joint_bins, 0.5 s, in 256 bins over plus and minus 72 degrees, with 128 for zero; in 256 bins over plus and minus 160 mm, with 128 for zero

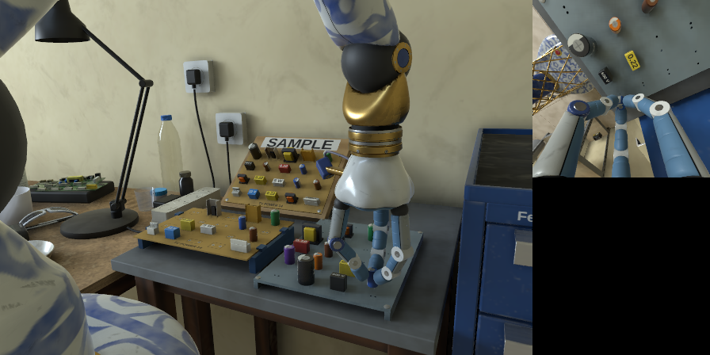R joints 10 28 -10 118 9 34 32, 445 -127 37, 1 0 -100, 52 -85 1, 8, tips 0 -13 146, 10 6 146, -11 6 146. Torso joints 511. Base. Camera -13 -245 277, 84 49 -24, 49 -87 -5

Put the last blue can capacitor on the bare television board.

127 120 140 126 117 137 95 0 128 128 128 128 128 128 128 128 128 128 128 128 128
